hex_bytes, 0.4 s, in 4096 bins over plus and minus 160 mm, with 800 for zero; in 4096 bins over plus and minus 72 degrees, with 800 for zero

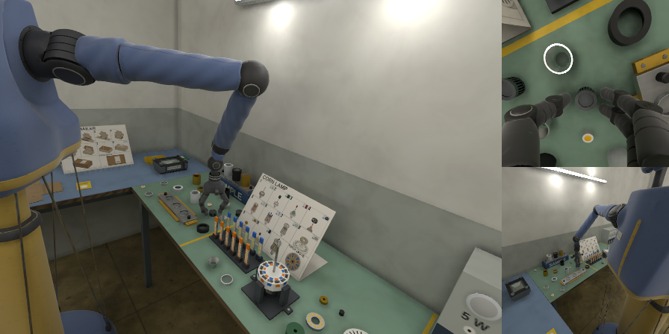R -129 699 1150, 1 100 0, -97 1 -23, 50, tips 0 -37 176, 15 35 178, -15 35 178. Base. Camera 730, 4 36 93, 100 -10 0

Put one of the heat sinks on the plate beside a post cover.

7FE80080E800800800B738008348018007C07FC8007C17FD800800800
